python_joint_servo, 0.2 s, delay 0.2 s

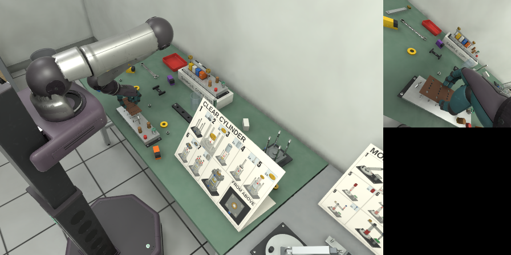R joints 18 87 41 125 32 -78 -35, 389 118 102, 1 0 -100, 97 -26 1, 38, tips 14 20 124, 24 72 125, 6 74 126, -10 42 56, -22 41 51. Torso joints 901. Base. Camera -189 -688 1009, 52 40 -75, 61 -79 0
arm.servo_j([0.307, 1.518, 0.721, 2.177, 0.561, -1.367, -0.612])
arm.gripper.move(0.038)
arm.move_thumb(0.014, 0.020, 0.124)
arm.move_index(0.024, 0.072, 0.125)
arm.move_middle(0.006, 0.074, 0.126)
arm.move_ring(-0.010, 0.042, 0.056)
arm.move_little(-0.022, 0.041, 0.051)
torso.move(0.901)
base.move(0.000, 0.000, 0.000)

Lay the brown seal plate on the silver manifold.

arm.servo_j([0.275, 1.613, 0.649, 2.090, 0.485, -1.352, -0.573])
arm.gripper.move(0.023)
arm.move_thumb(0.016, 0.030, 0.122)
arm.move_index(0.024, 0.067, 0.124)
arm.move_middle(0.006, 0.068, 0.124)
arm.move_little(-0.021, 0.041, 0.051)
